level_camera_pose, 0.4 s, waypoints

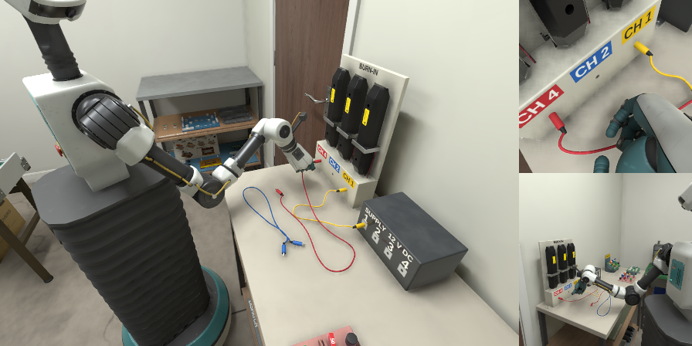R 154 578 849, 12 75 65, 67 43 -61, 13, tips 17 27 107, 18 67 108, 6 44 74, -10 40 66, -21 39 60. Base. Camera 660, -2 59 81, 100 3 0
R538644462512575565567543439013t500500500i500500500m500500500r500500500l500500500 B500500500

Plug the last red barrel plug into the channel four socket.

R531648453495577563592528473013t500499500i500501500
